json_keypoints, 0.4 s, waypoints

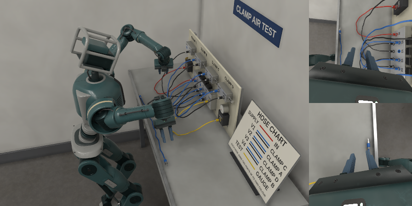R 353 -226 114, 7 -50 -86, -99 -15 1, 32. L 444 216 274, 8 50 -86, 99 -17 0, 32. Base. Camera 41 -1427 1228, 16 80 -58, 97 -23 -4
{"right": {"points": [344.7, -166.5, 217.8, 378.8, -222.5, 113.9, 326.9, -230.2, 114.3]}, "left": {"points": [433.8, 155.6, 377.2, 469.6, 211.5, 273.9, 418.2, 220.3, 274.0]}, "base": [0.0, 0.0, 0.000]}

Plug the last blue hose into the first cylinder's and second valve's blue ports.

{"right": {"points": [324.6, -191.3, 164.2, 347.6, -251.3, 59.4, 295.1, -251.0, 60.9]}, "left": {"points": [433.6, 157.7, 379.2, 460.3, 218.6, 276.0, 408.1, 219.3, 276.0]}}
